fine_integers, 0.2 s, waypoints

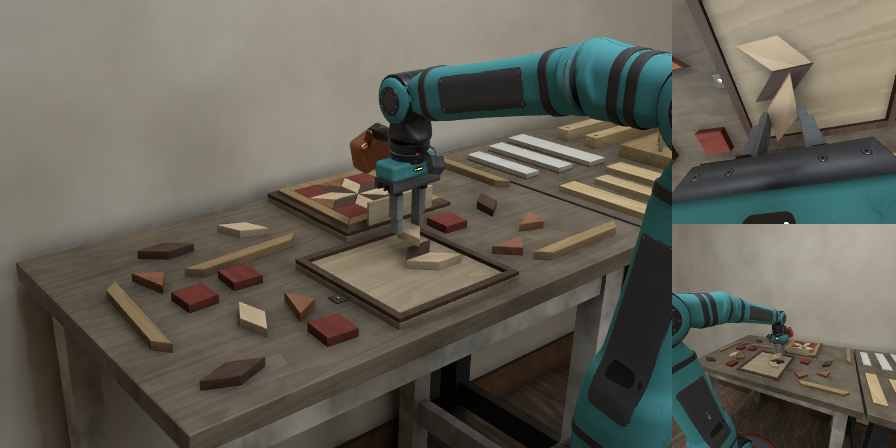R 496 14 64, 0 -1 -100, -12 99 -1, 37. Base. Camera -562 841 615, 78 -50 -38, -54 -84 0
49610,1371,6379,1819,-31359,163,3719,0,0,0

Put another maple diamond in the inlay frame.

49233,4583,5775,1408,-31375,28,34,11,-20,1
